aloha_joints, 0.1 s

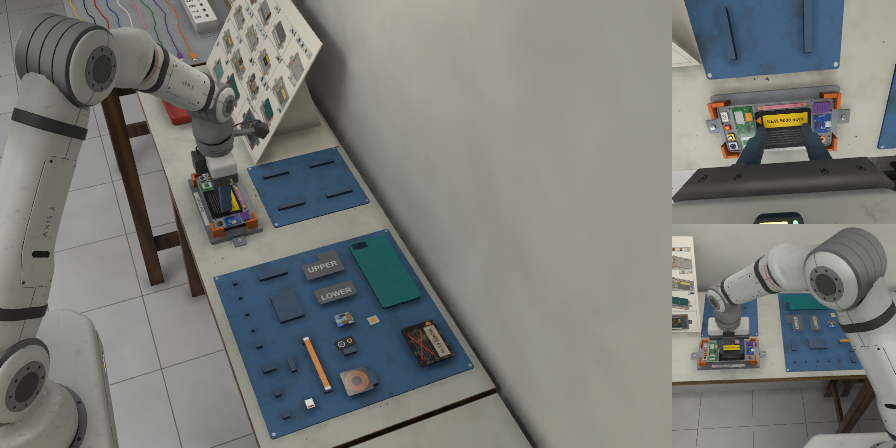R joints -47 37 99 0 44 44, 441 403 37, -1 0 -100, 4 -100 0, 50. Torso joints 439. Camera 291 -598 965, 26 66 -71, 94 -35 2
[-0.813, 0.650, 1.727, 0.004, 0.771, 0.774, 0.46, 0.439]

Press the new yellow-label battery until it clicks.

[-0.785, 0.619, 1.739, 0.003, 0.791, 0.675, 0.46, 0.439]
